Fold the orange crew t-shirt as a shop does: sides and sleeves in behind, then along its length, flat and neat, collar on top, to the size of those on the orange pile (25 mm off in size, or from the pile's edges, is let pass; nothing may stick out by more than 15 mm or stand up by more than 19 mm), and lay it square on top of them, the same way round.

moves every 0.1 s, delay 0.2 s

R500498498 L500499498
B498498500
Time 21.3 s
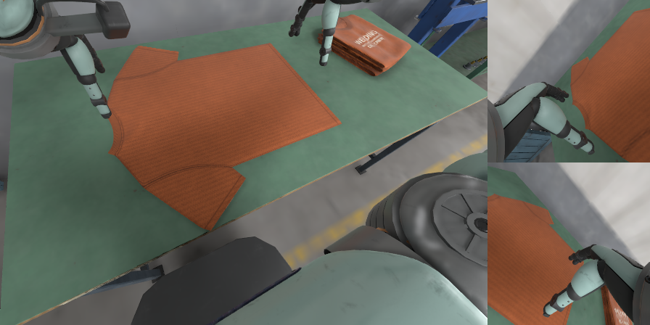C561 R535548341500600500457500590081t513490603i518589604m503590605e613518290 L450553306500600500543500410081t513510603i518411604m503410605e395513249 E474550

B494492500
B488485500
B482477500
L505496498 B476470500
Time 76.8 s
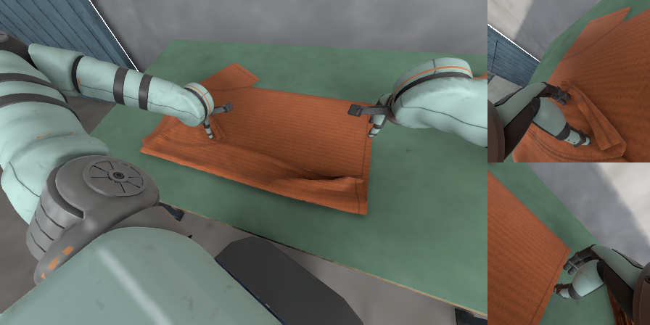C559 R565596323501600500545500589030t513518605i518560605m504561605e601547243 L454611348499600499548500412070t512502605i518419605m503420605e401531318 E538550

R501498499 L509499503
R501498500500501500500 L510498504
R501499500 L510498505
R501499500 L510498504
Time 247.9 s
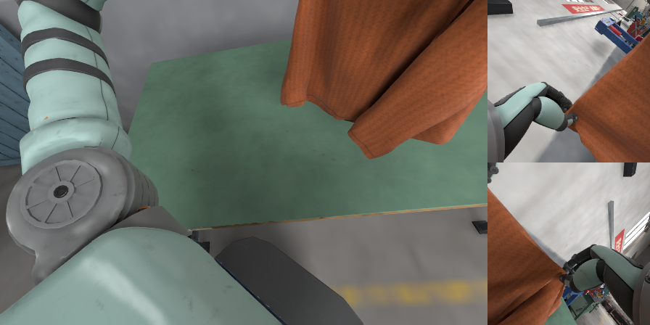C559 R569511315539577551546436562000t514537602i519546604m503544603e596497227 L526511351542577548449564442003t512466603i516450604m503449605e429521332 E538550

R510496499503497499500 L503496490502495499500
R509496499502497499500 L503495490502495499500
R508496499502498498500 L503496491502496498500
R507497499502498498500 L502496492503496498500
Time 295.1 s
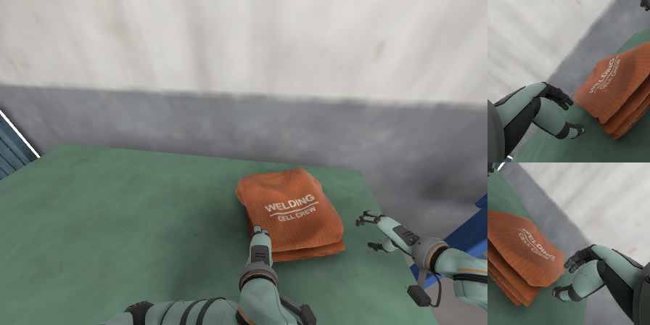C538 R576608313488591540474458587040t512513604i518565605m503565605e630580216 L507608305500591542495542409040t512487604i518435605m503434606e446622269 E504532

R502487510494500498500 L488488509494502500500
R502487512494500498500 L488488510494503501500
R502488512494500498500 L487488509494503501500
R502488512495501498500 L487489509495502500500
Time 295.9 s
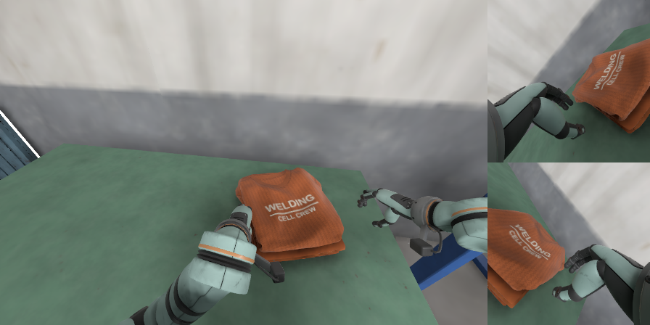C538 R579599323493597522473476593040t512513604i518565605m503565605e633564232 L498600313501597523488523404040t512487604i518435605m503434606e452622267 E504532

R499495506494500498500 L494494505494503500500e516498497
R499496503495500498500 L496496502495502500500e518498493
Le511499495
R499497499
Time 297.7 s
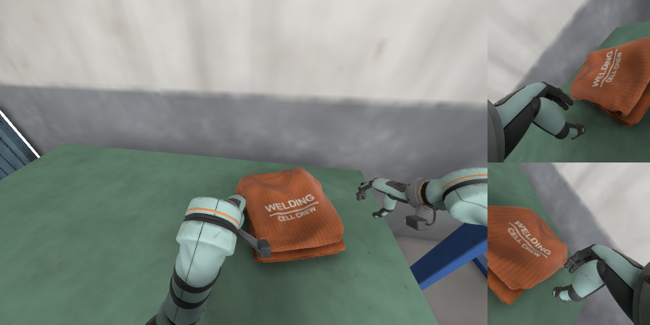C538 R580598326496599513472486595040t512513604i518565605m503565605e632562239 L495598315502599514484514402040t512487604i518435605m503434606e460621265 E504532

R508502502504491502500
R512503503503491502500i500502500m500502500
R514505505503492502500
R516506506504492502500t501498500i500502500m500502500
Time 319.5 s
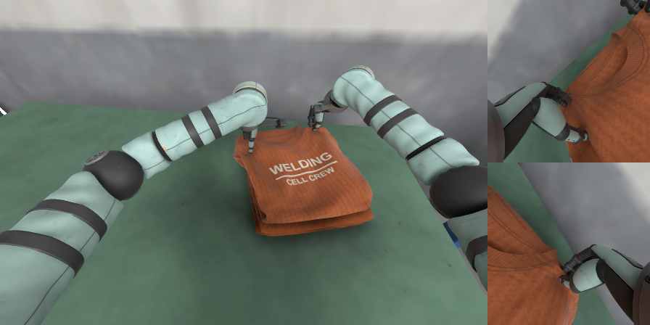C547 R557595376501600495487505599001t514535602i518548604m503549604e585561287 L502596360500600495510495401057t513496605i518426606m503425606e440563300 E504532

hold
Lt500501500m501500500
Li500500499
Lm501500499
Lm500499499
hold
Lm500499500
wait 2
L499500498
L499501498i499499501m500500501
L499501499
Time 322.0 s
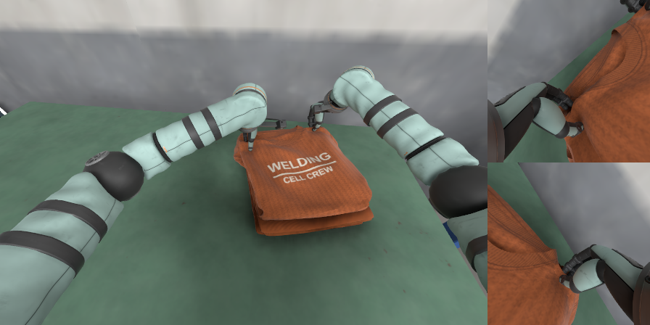C547 R557595377501600495487505599001t514535602i518548604m503549604e585561287 L502597360500600495510495401038t513485604i518435605m504433605e440563300 E504532

Lt500508500i500493500m500496500
Lt500504500i500496500m500499500
L499501499
Lt500494500i500503500m500501500
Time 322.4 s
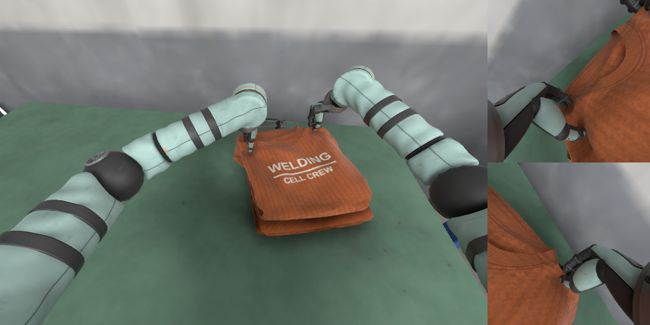C547 R557595377501600495487505599001t514535602i518548604m503549604e585561287 L502597360500600495510495401049t512492604i517431605m504431605e440563301 E504532

Lt501487499i500507500m500503500
Lt501481498i500511499m500505500
Lt501482497i500511498m500506499
Li500510498m500506499
Li500506499m500506499
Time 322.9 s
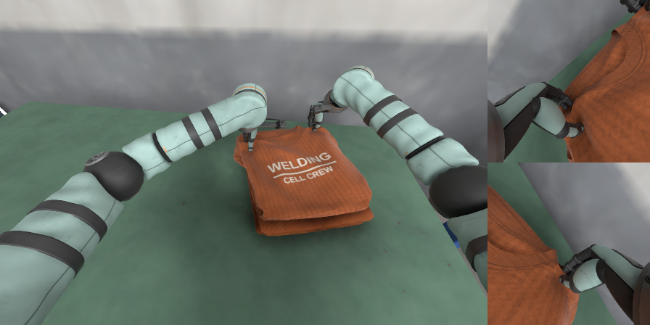C547 R557595377501600495487505599001t514535602i518548604m503549604e585561287 L502597360500600495510495401030t513480604i518439605m504434605e440563300 E504532

Lt500497500i500502500m500504500
Lt500500501i500500501
Lt499506502i500496502m500499502
Lt499507501i500495501m500500501
Lt499506501i500497501m500499501
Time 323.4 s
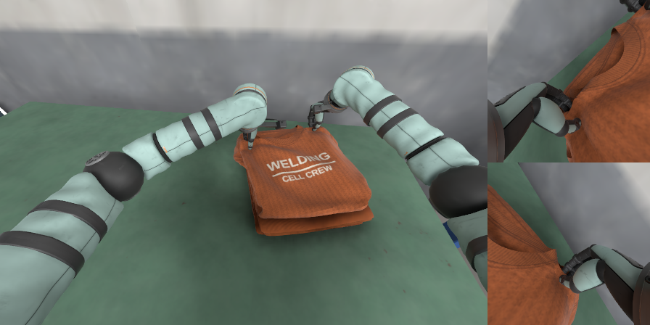C547 R557595377501600495487505599001t514535602i518548604m503549604e585561287 L502597360500600495510495401023t513477603i518443605m504439605e440563300 E504532

Lt500501500i500500501m499500500
Li500500501
Lt501494499i500503499m500502499
Lt501489498i500507498m501504499
Lt501485497i500509497m501505499
Lm500505499
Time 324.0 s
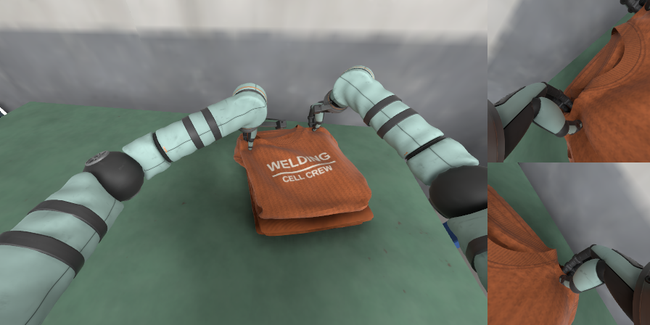C547 R557595377501600495487505599001t514535602i518548604m503549604e585561287 L502597360500600495510495401023t513477604i517443605m503440604e440563300 E504532

Lt501488496i500506498m500505499
Lt501490497i500505499
Li500505499
Li500505499m500503500
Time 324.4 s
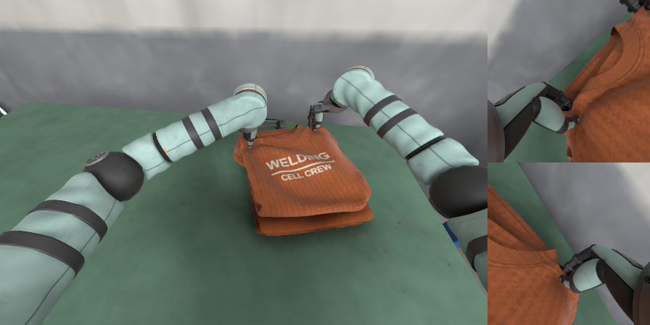C547 R557595377501600495487505599001t514535602i518548604m503549604e585561287 L502597360500600495510495401010t514469602i518449603m504444604e440564300 E504532

Lt500493498i500505499
Lt500492498i500506499m500504500
hold
Lt500492497i499506498m500504499
Lt500491497i499507498m500505499
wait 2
Lt500490497i500507498
Li500508498m500504499
hold
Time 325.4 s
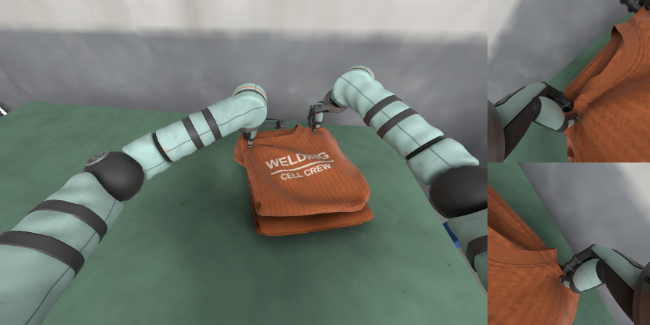C547 R557595377501600495487505599001t514535602i518548604m503549604e585561287 L502597360500600495510495401005t514467603i517451605m503448604e440563300 E504532

Lt500489496m500505498
Li499509497
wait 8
R499497498 L499499498
R500495497 L499497497
R500492495 L499494496
R500489494 L500491495m500504499
R500487493 L500488494t501489496
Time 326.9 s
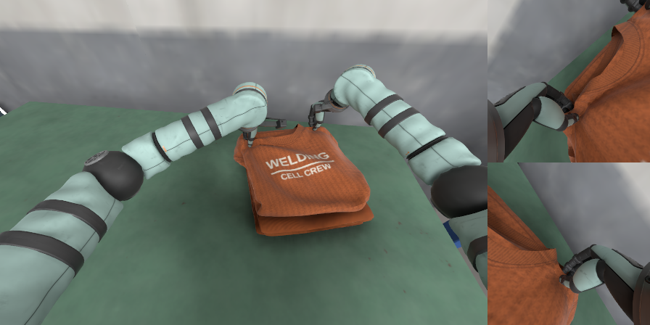C547 R557593376501600495487505599000t514535602i518548604m503549604e586561286 L502595359500600495510495401004t514466603i517451605m503449604e440563300 E504532

R500486492 L500486493
R500487491 L500487492
R500487491 L500487492t501489496i500509497m501503499
R501487490 L501487491
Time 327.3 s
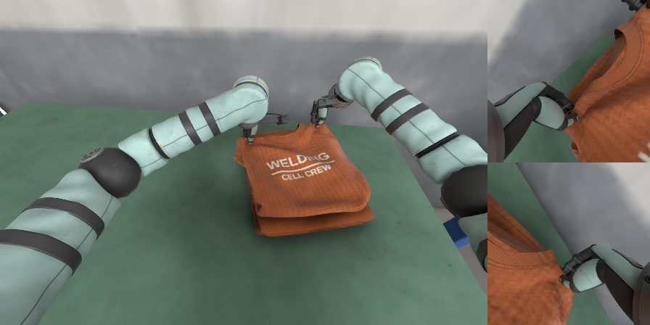C547 R557588373501600495487505599000t514535602i518548604m503549604e589559286 L502591357500600495510495401002t514466603i517451605m503450604e439561301 E504532

R501487488501500500500 L501487489501500500500
R501487485 L501487486m500503499
R502486482 L502485484501499500500
R502484480501500501500 L502485482
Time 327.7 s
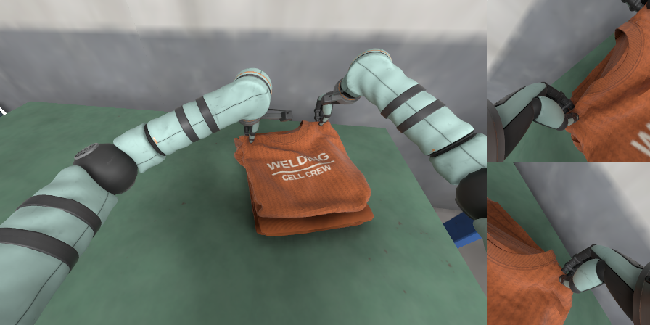C547 R557583368501600496487504599000t514535602i518548604m503549604e593558283 L503586353500600496510496401002t514466603i518452605m504451604e438559301 E504532

R502484478 L502485480501500500500
R503485478 L502485480m500504499
R503486478500500500500 L502485480501500500500
R502487479501500500500 L502486480
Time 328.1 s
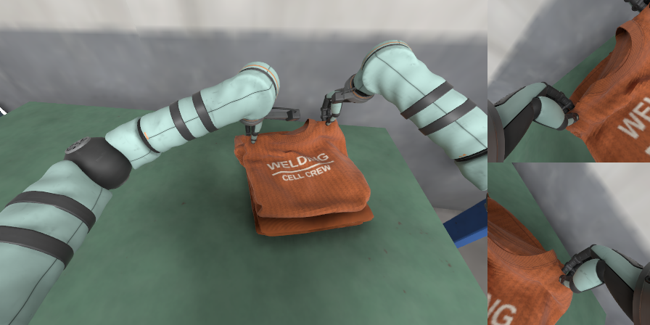C547 R559577360501600498487503599000t514535602i518548604m503549604e601557279 L504580345501600498510498401002t514466603i518452605m504451604e437555301 E504532

R502487481 L502487482t501488495i499510496
R502489483 L502488484501500501500
R502490485500500500500 L501491486
R501493489501500500500 L501493490
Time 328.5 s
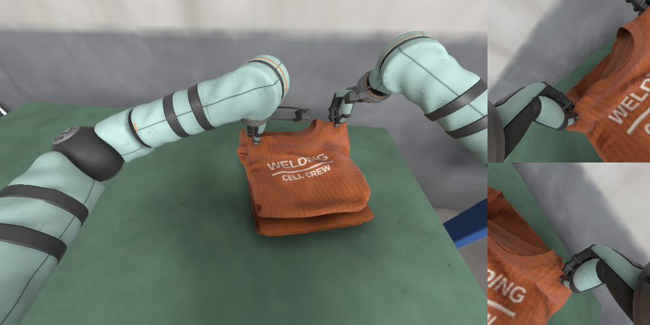C547 R560572352501600499487501599000t514535602i518548604m503549604e607554275 L506575338500600499510499401002t514466603i517452605m503451605e436550302 E504532

R500495493 L500495493
L499496496501500500500
hold
hold
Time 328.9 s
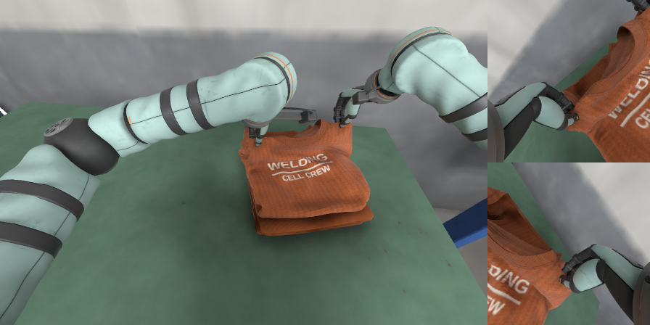C547 R561571349500600500487500599000t514535602i518548604m503549604e609554273 L506573335500600500510500401002t514466603i517452605m503451605e436547302 E504532

L499499499
R499498498
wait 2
B496499500
B488498501
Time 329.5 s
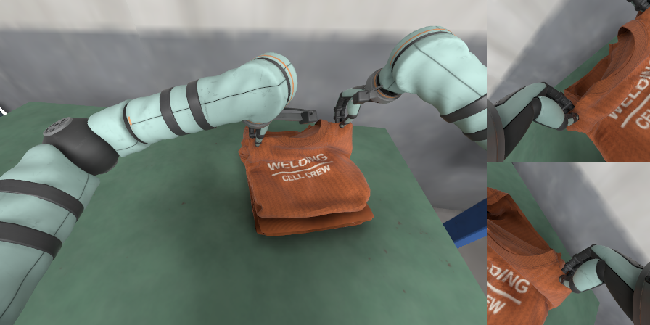C547 R561571348501600500487500599000t514535602i518548604m503549604e609553273 L506573335500600501510501401002t514466603i517452605m503451605e436547302 E504532

B477496503
B466494504
B456492504
L500496495500500500500 B449490505
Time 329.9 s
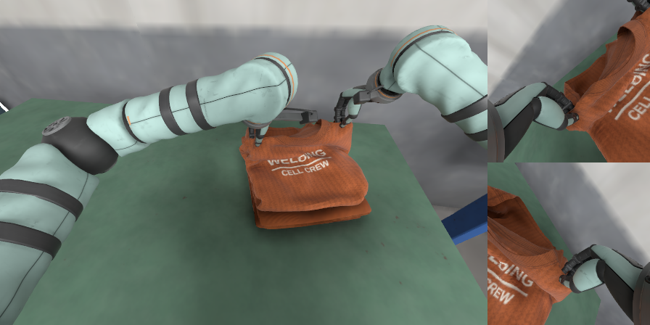C547 R561571347501600499487501599000t514535602i518548604m503549604e609553270 L506573334500600500510500401002t514466603i517452605m503451605e436546300 E504532

B443489506
B439488507
B436488507
B436488506
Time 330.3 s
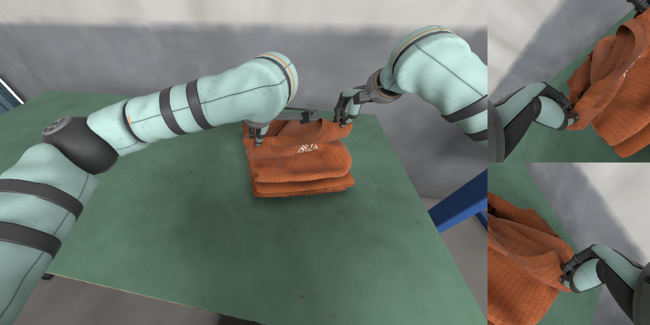C547 R561571348500600500487501599000t514535602i518548604m503549604e609553272 L506573335500600500510500401002t514466603i517452605m503451605e436547301 E504532

B438489506
B442489506
B448490506
B455491505
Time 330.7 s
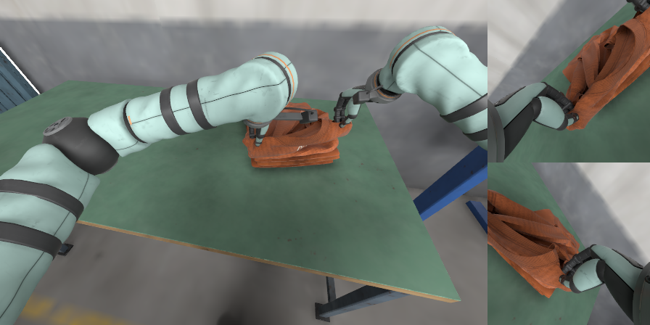C547 R561571349500600500487500599000t514535602i518548604m503549604e609554276 L506573335500600500510500401002t514466603i517452605m503451605e436547306 E504532

B465493504
B475495502
B485498501
hold
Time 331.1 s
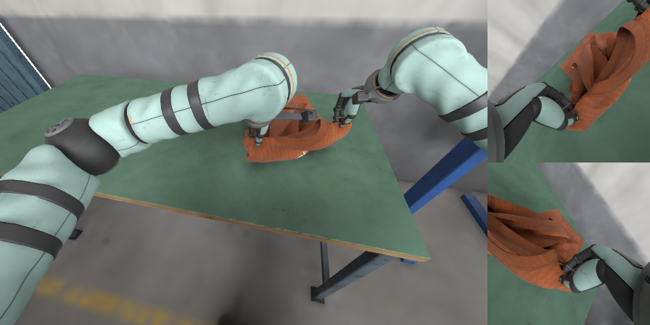C547 R561571349500600500487500599000t514535602i518548604m503549604e608554275 L506573336500600500510501401002t514466603i517452605m503451605e436548303 E504532

hold
hold
hold
hold
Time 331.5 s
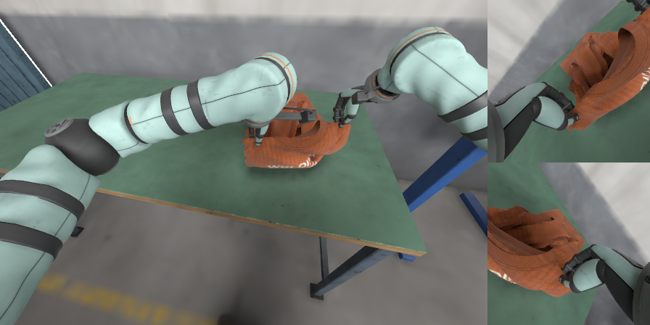C547 R561571349501600499487501599000t514535602i518548604m503549604e609554272 L506573335500600500510500401002t514466603i517452605m503451605e436547301 E504532

hold
hold
hold
hold
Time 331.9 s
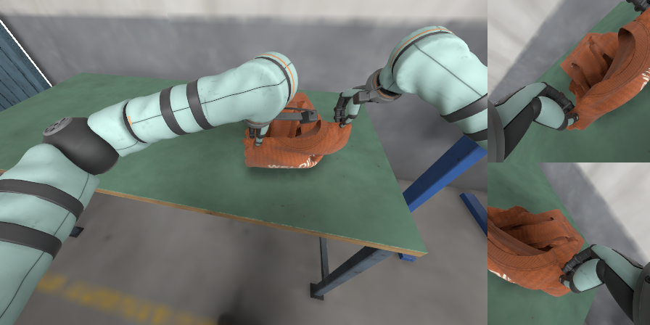C547 R561571349501600500487500599000t514535602i518548604m503549604e609554273 L506573335500600500510500401002t514466603i517452605m503451605e436547302 E504532

hold
hold
hold
hold
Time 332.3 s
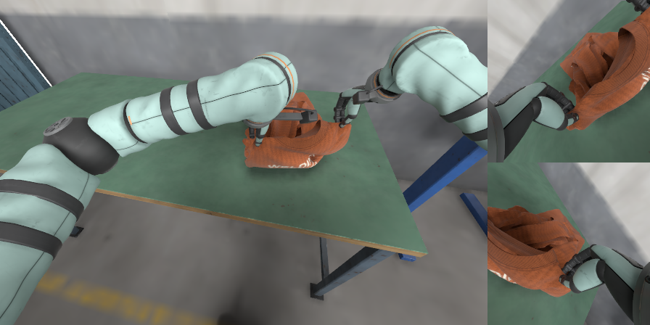C547 R561571348500600500487500599000t514535602i518548604m503549604e609553273 L506573335500600500510500401002t514466603i517452605m503451605e436547302 E504532

hold
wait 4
R499494498 L499495498e500494499
R499489498e498490499 L499489498e498483496
R499484498501500500500e497483497 L499484497501500500500e498476494
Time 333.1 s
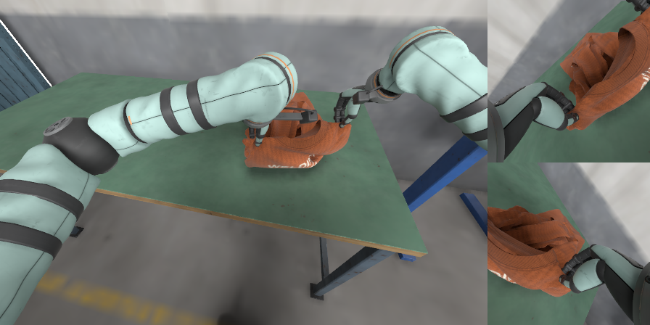C547 R561570349500600500487500599000t514535602i518548604m503549604e609554273 L506573335500600500510500401002t514466603i517452605m503451605e436546302 E504532

R499480497e496480496 L499481497e499473492
R499478497e494478496 L499478498e499472491
R499475498e493475496 L498474498e500471490
R499472499e493473497 L499472498e501470490
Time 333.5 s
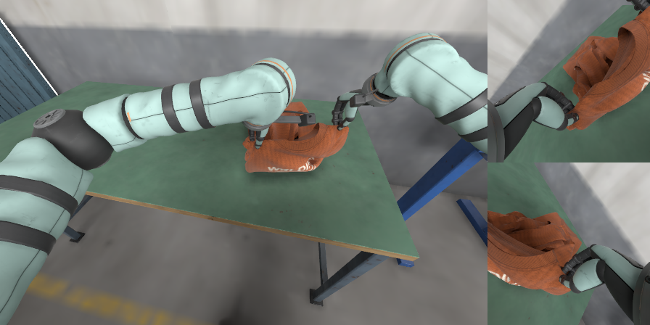C544 R561571353500600500487500599000t514535602i518548604m503549604e608553275 L507574340499600501510501401002t514466603i517452605m503451605e436542304 E504532

R498474499e493475497 L499474499e501472491
R499478499e493478497 L499478499e501477492
R499479500e493478497 L499479499e501479492
R499479499e493478497 L499479499e502479492
